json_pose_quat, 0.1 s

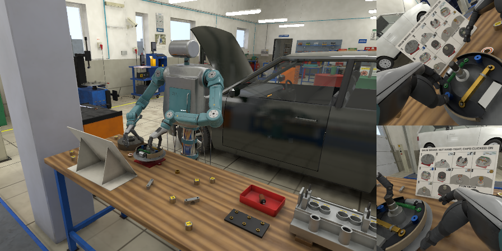R 447 -123 103, 0 67 -74, 100 0 0, 96, tips 15 -12 123, 24 106 124, 7 106 125. L 435 67 113, 6 -2 -100, -98 20 -6, 26, tips 15 -27 124, 24 -68 125, 6 -68 125. Base. Camera 1394 1086 715, -75 -59 -31, -62 78 1
{"right": {"position": [0.447, -0.123, 0.103], "rotation": [0.252, -0.660, -0.660, -0.255], "gripper": 0.096, "thumb": [0.015, -0.012, 0.123], "index": [0.024, 0.106, 0.124], "middle": [0.007, 0.106, 0.125]}, "left": {"position": [0.435, 0.067, 0.113], "rotation": [0.019, -0.633, 0.774, -0.026], "gripper": 0.026, "thumb": [0.015, -0.027, 0.124], "index": [0.024, -0.068, 0.125], "middle": [0.006, -0.068, 0.125]}, "base": [0.000, 0.000, 0.000]}

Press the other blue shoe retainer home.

{"right": {"index": [0.024, 0.105, 0.125]}, "left": {"position": [0.446, 0.067, 0.112], "rotation": [0.041, -0.632, 0.773, -0.052], "gripper": 0.027, "thumb": [0.015, -0.026, 0.125], "index": [0.024, -0.068, 0.126], "middle": [0.007, -0.068, 0.125]}}
